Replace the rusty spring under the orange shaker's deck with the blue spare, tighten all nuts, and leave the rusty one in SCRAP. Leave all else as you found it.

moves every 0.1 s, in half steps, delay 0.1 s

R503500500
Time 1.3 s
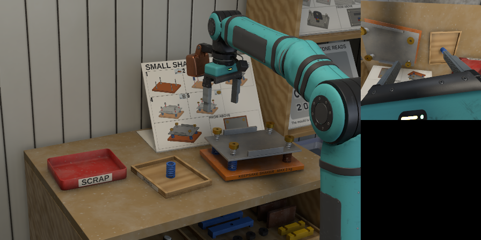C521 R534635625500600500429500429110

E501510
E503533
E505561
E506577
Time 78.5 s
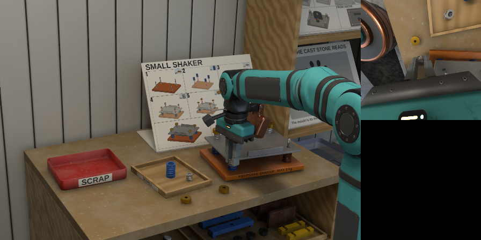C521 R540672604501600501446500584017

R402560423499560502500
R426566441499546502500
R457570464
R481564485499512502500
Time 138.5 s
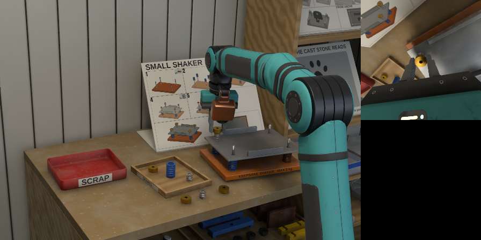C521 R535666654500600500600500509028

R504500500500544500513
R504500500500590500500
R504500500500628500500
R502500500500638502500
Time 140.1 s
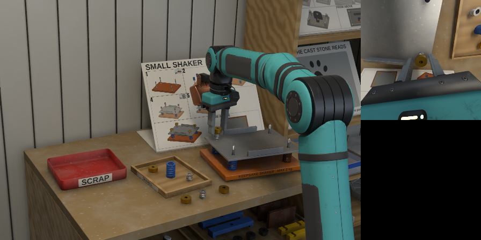C521 R535666654500600500417500444041

R503500499500638500500
R502500500500638500500
R502500500500638498500
R502500500500638498500
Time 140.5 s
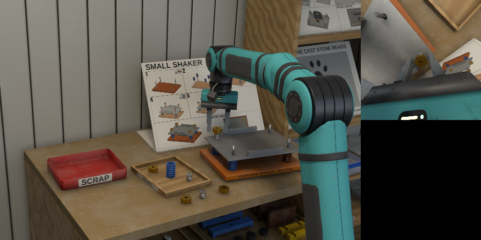C521 R535666654499600500402499522041

R503500501500638500500
R503500500500638500500
R503500500500640500500
R503500499500640500500
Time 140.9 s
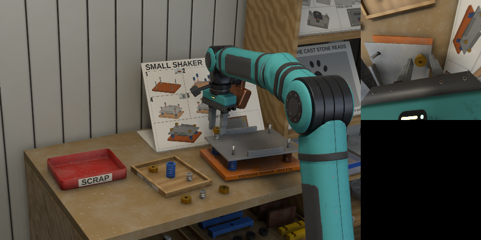C521 R535666654500600500449500586041

R502502501500638500500
R504500500500638500500
R502500500500638500500
R502500499500638500500
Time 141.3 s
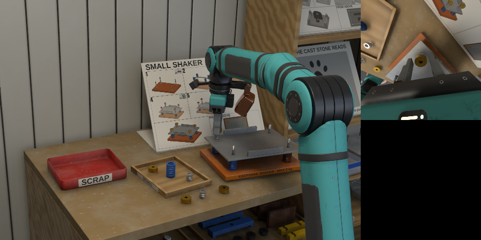C521 R535666654500600500528500596041

R502500499501618502500
R503500500498574501500
R504500501499512502460
R504500501499444502500
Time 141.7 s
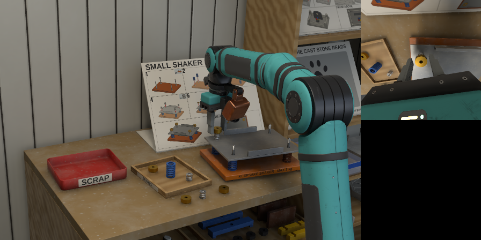C521 R535666654500600501584500555041

R503502499500396500500
R503500500500370500500
R503500500500362500500
R504500500500360500500
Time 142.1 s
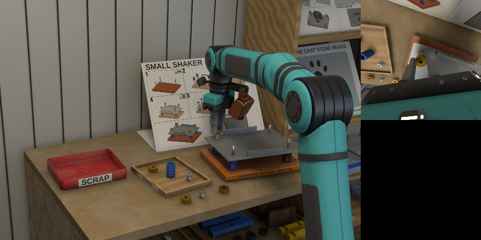C521 R535666654500600500552500586027

R504500501500360500500
R504500499500362500500
R504500500500362500500
R504500501500362500500
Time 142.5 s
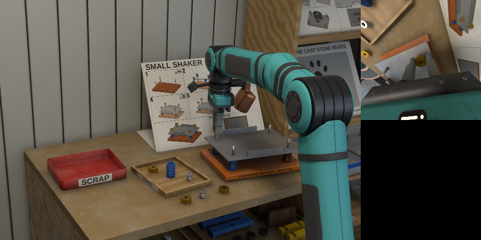C521 R534666654500600500473500596027

R504500502500362500500
R504500501500362500500
R504500502500362500500
R503500501500362500500
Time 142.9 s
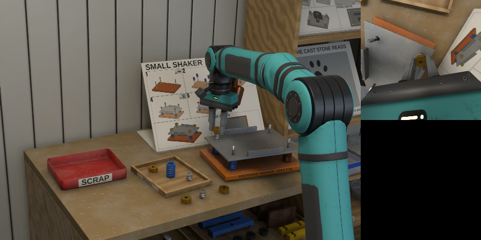C521 R535666654500600500411500546027

R502500501500362500500
R502500502500362500500
R504500502500360500500
R504500501500360500500
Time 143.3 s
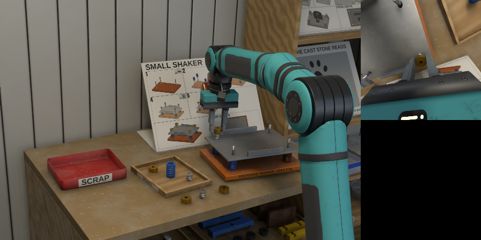C521 R535666654500600500405500467027

R503500502500360500500
R501500501500362500500
R501500502500362500500
R503500501500362500500
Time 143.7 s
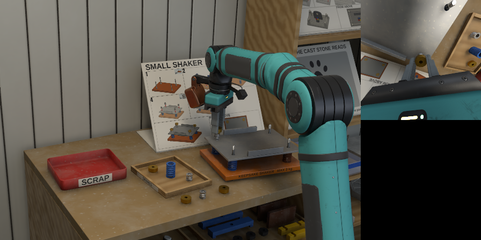C521 R535666654500600500459500409027

R502500502500362500500
R502500500500362500500
R502500500500362500500
R502500501500362500500
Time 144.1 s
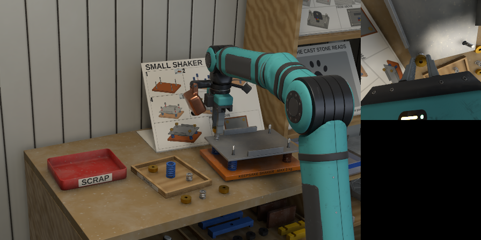C521 R535666654500600500538500408027

R503500499500362500500
R503500500500362500500
R503500501500364500500
R502500499500398500500
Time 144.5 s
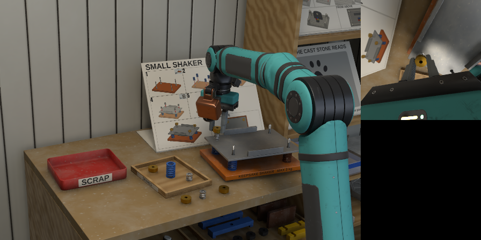C521 R535666654500600500593500464027

R502500500500442500500
hold
hold
hold
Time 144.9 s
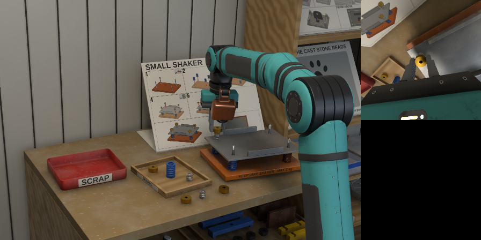C521 R535666655500600500600500509027

R504500500500546500514
R504500500500592500500
R504500500500630500500
R502502500500638500500
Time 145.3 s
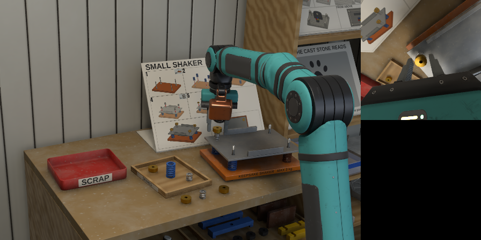C521 R535666654500600500599500488041

R502502499500640500500
R502502499500640500500
R503500500499640501500
R503500500500640503500
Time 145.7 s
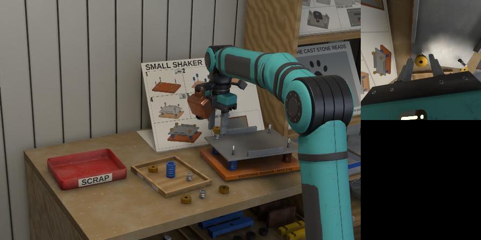C521 R535666654501600500559500420041

R504500500501640503500
R504500499500640500500
R504500500500640500500
R502500500500640500500
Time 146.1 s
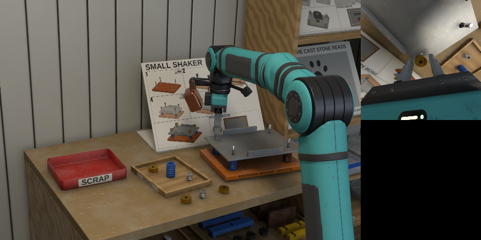C521 R535666654500600500481500402041

R502500499500640500500
R502500499500640500500
R503500500500624500500
R503500502500582500500
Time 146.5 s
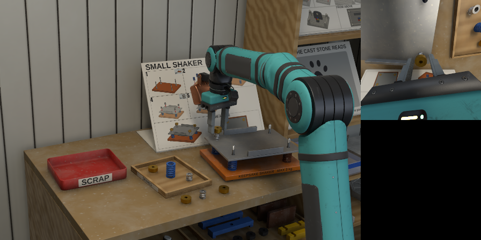C521 R535666654500600500415500447041

R504500501500520500460
R502500500500450500500
R502500498500398500500
R502500499500370500500
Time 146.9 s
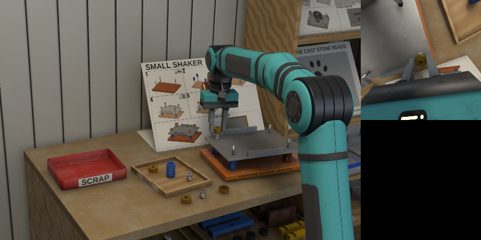C521 R535666655500600500404500471028

R503500499500362500500
R503500500500362500500
R504500499500362500500
R504500500500362500500
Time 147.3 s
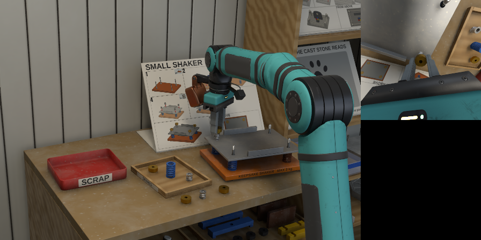C521 R534666654500600500452500412028

R504500501500360500500
R504500500500360500500
R504500500500360500500
R504500501500362500500
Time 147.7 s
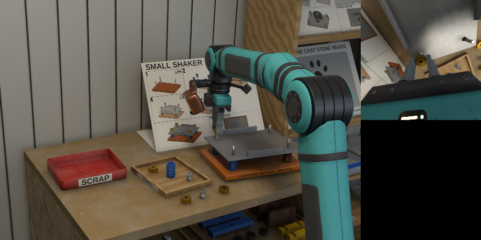C521 R534666654500600500531500405028

R503498502500362500500
R504496501500364500500
R504494502500362500500
R503494501500384500500
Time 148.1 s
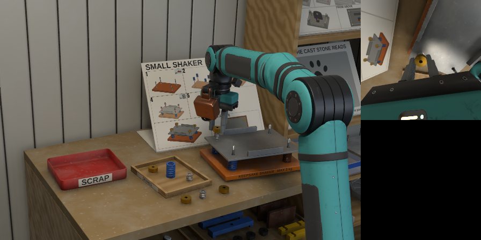C521 R535665654500600500591500458027

R502496500500426500500
R502500500500468500500
hold
hold
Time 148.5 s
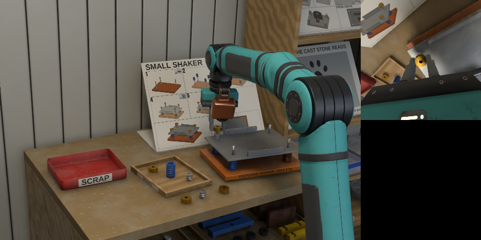C521 R535665654500600500600500509027

hold
R502484500
R498472498
R476468494500504500500
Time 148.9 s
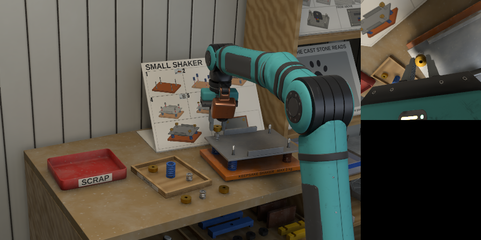C521 R535664655500600500600500509027

R447482487500510500500
R405506480500516500500
R376528473500522500500
R355544470500526502500
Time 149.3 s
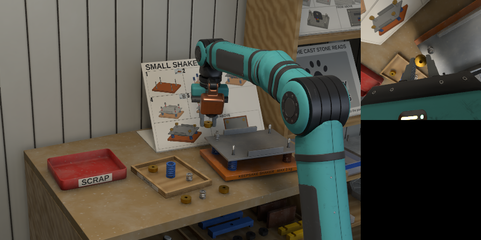C521 R524661652501600500600499503027

R348550468500528502500
R349548468500528502500
R349548467500526502500
R349548467500526502500
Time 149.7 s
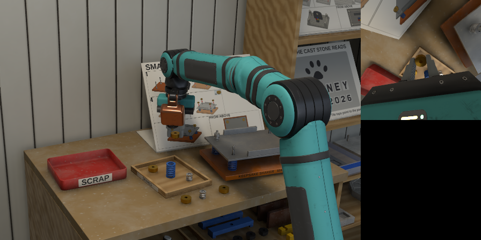C521 R498669647501600500599499487027

R353550468500526502500
R372558472498522502500
R402564478499518502500
R442568487
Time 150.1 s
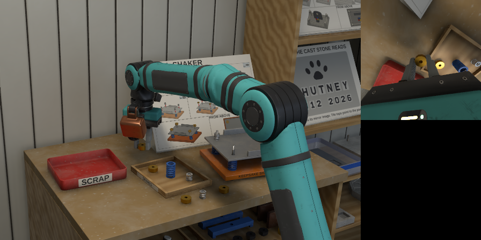C521 R474678642501600500596499473027

R475564495
R497548499
R504528501
R504510501
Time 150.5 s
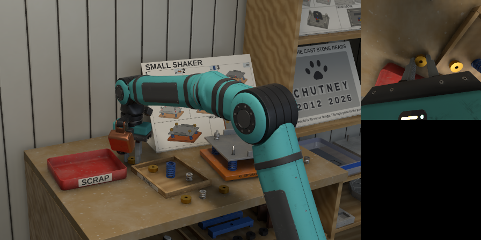C521 R469689641500600500595500470027

hold
hold
R503502501500500500516
hold
hold
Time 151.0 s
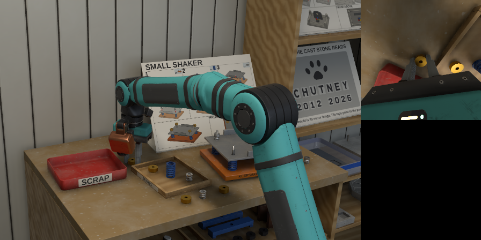C521 R469689641500600500595500470035

hold
R502488499
R502470499
R504434501
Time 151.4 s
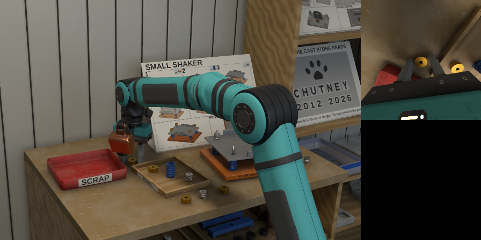C521 R469689641500600500595500470043

R506396500
R529380505500506500489
R565394513500512500500
R608426522500520500500
